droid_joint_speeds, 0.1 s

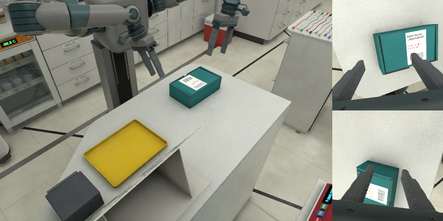R joints 123 44 -108 133 -91 67 0, 524 -142 154, 37 17 -91, -93 4 -37, 60. L joints 116 38 -103 96 119 -78 57, 614 144 188, 1 -27 -96, 2 -96 27, 100. Torso joints 636. Base. Camera 1212 -675 718, -57 48 -67, 66 75 -2

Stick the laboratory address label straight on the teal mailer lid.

[0.00, -0.01, 0.00, 0.00, 0.00, 0.00, 0.01, 0.53, 0.00, 0.01, 0.00, 0.00, 0.00, 0.00, -0.01, 0.22, 0.000, 0.000, 0.000, 0.00]
